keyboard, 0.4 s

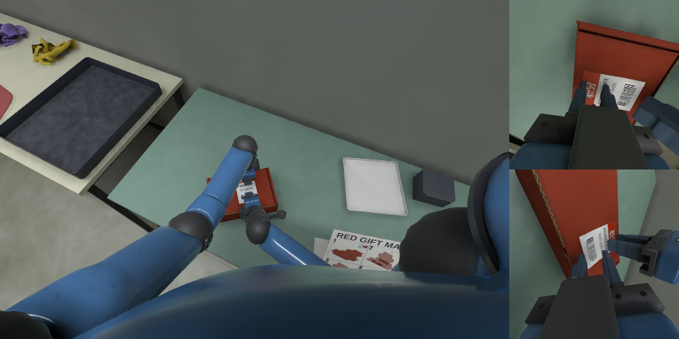R -16 833 334, -14 71 69, -15 -70 69, 30. L -29 847 428, 0 100 2, 20 2 -98, 28. Base. Head -12 61. Camera 947, 0 88 48, 100 0 0

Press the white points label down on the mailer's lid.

R> d85 r27 s42 z10 L> d2 f17 s1
